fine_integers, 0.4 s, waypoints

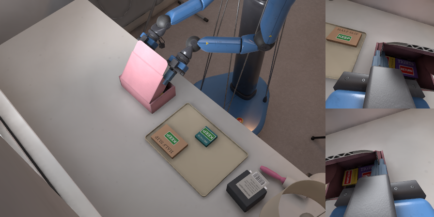R 511 -254 148, 89 -4 -46, -7 -100 -5, 2. L 515 -35 148, 89 1 -45, 3 -100 4, 2. Base. Camera 1125 766 1455, -32 -45 -84, -73 67 -8
51149,-25393,14774,-26729,1268,-16370,172,51476,-3492,14784,26644,748,16334,171,0,0,0

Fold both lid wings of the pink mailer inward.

50927,-25521,14358,-26516,1083,-16797,0,51250,-3552,14358,26337,653,16798,18,4,5,-3
